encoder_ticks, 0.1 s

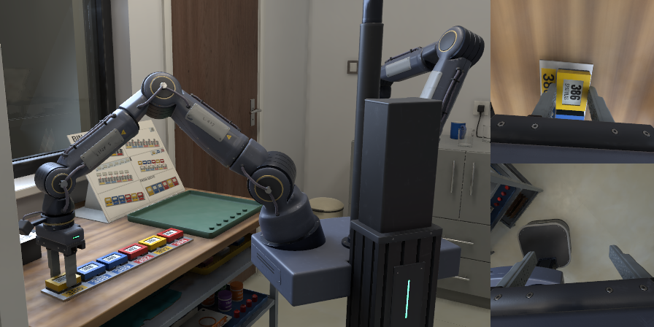R joints -14 -4 -15 111 -22 74 6, 337 -289 223, 0 0 -100, 0 -100 0, 110. L joints 57 36 -50 80 35 58 15, 71 700 30, 0 0 -100, 81 58 0, 45. Torso joints 487. Base. Camera -1039 678 523, 92 -34 -22, -34 -94 0
1884,2006,1881,3310,1799,2888,2117,110,2699,2457,1474,2955,2443,2711,2215,45,487,0,0,2048

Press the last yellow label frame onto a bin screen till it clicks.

1884,2005,1881,3309,1799,2889,2117,110,2696,2452,1473,2962,2442,2704,2213,60,487,0,0,2048
